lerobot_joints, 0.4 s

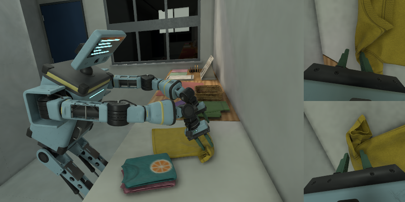R joints 117 6 -100 40 -104 57 -49, 780 -116 37, 50 0 -86, -86 0 -50, 33. L joints 118 12 -100 45 -103 55 125, 780 156 36, 50 -1 -86, -86 9 -50, 33. Torso joints 357. Base. Camera 724 -956 556, -22 92 -31, 97 21 -7
{"right_j1.pos": 117.1, "right_j2.pos": 6.2, "right_j3.pos": -99.8, "right_j4.pos": 40.1, "right_j5.pos": -104.3, "right_j6.pos": 56.6, "right_j7.pos": -48.6, "right_grip.pos": 30, "left_j1.pos": 117.7, "left_j2.pos": 12.5, "left_j3.pos": -100.5, "left_j4.pos": 45.2, "left_j5.pos": -102.9, "left_j6.pos": 55.3, "left_j7.pos": 124.7, "left_grip.pos": 30, "t1.pos": 357.1, "forward.pos": 0.0, "left.pos": 0.0, "turn_left.pos": 0.0}

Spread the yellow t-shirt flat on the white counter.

{"right_j1.pos": 119.4, "right_j2.pos": 7.4, "right_j3.pos": -99.0, "right_j4.pos": 42.7, "right_j5.pos": -102.9, "right_j6.pos": 60.0, "right_j7.pos": -48.7, "right_grip.pos": 30, "left_j1.pos": 119.9, "left_j2.pos": 13.7, "left_j3.pos": -99.9, "left_j4.pos": 47.6, "left_j5.pos": -101.3, "left_j6.pos": 58.5, "left_j7.pos": 119.4, "left_grip.pos": 30, "t1.pos": 357.1, "forward.pos": -0.1, "left.pos": -0.1, "turn_left.pos": 0.0}
